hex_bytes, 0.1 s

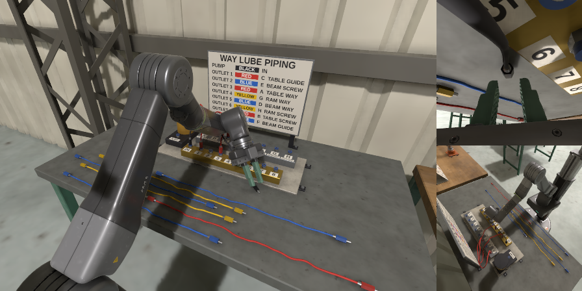R 128 519 598, 32 77 -55, 87 0 50, 24. Base. Camera 1356, 0 53 85, 100 0 0

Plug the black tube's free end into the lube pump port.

82880083F800800800C73800800800
